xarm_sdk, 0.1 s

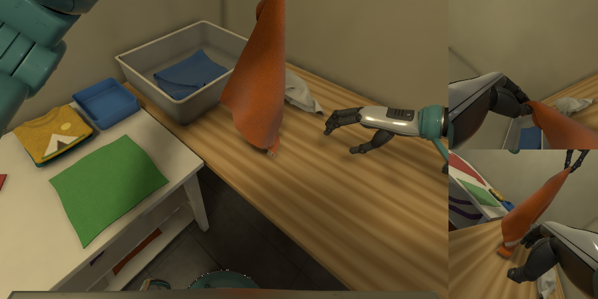R 448 -285 172, 19 28 -94, 53 78 34, 60, tips 15 9 124, 21 85 126, 4 85 125. L 544 -71 452, 38 -17 -91, -83 38 -42, 0, tips 14 -38 126, 21 -52 126, 5 -51 127. Base. Head 0 54. Camera 152 0 544, 58 0 -81, 0 -100 0
right.set_servo_cartesian([448.0, -284.9, 171.7, 160.1, 0.1, 145.6])
right.set_gripper_position(535)
right.move_thumb(15.3, 9.2, 124.0)
right.move_index(20.8, 84.7, 125.6)
right.move_middle(4.4, 84.6, 124.9)
left.set_servo_cartesian([544.1, -71.1, 452.2, -155.1, 0.1, -114.4])
left.set_gripper_position(0)
left.move_thumb(14.1, -37.8, 125.5)
left.move_index(21.2, -51.7, 125.7)
left.move_middle(4.7, -51.2, 127.2)
base.move(0.0, 0.0, 0.0)
head.move(0.0, 54.4)

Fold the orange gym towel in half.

right.set_gripper_position(534)
right.move_thumb(15.5, 9.4, 124.0)
right.move_index(20.8, 84.6, 125.7)
right.move_middle(3.8, 84.3, 125.7)
left.set_servo_cartesian([544.0, -71.1, 452.5, -155.1, 0.0, -114.4])
left.move_thumb(18.6, -71.2, 110.0)
left.move_index(18.9, -32.1, 115.8)
left.move_middle(4.7, -37.1, 119.0)
